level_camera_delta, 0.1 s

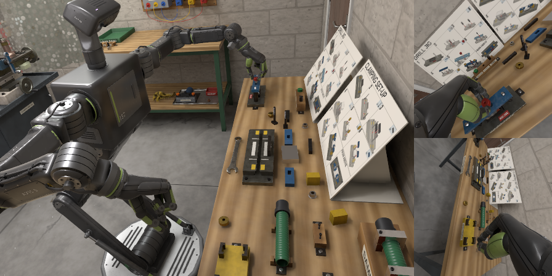R -150 502 464, 27 91 -30, 68 4 73, 0, tips 14 37 124, 18 48 125, 6 44 68, -10 41 60, -22 40 55. L 155 590 1375, -3 100 1, -95 -3 31, 14, tips 15 -32 124, 24 -60 126, 6 -61 125, -10 -43 56, -22 -42 51. Base. Camera 703, -6 54 84, 99 12 0

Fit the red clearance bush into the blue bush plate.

R500500500t500503499i500502500m500500500r500500500l501500501 L500500500500500500486t501489497i499507498m500505498r500500500l501501501 B500500500
